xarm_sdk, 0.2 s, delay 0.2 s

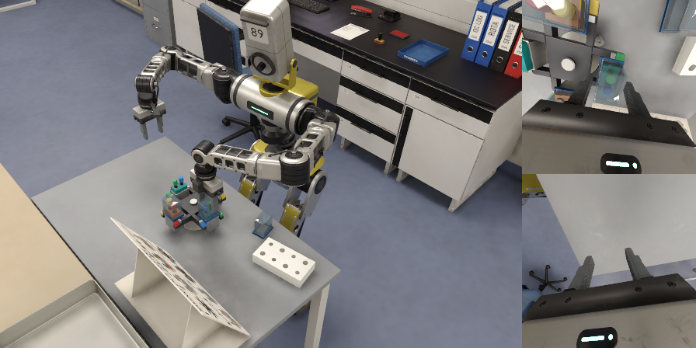R 301 -370 173, 0 0 -100, 99 -11 0, 56. L 413 35 136, 0 0 -100, 11 99 0, 56. Base. Camera 1168 877 1202, -59 -49 -64, -65 76 2
right.set_servo_cartesian([300.7, -370.2, 172.7, -179.9, 0.0, 83.8])
right.set_gripper_position(435)
left.set_servo_cartesian([413.0, 35.3, 136.4, 179.8, 0.2, 173.4])
left.set_gripper_position(435)
base.move(0.0, 0.0, 0.0)

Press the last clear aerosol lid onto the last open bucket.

right.set_servo_cartesian([300.7, -370.2, 172.4, -180.0, 0.0, 83.8])
left.set_servo_cartesian([413.1, 35.3, 149.0, 179.9, 0.1, 173.4])
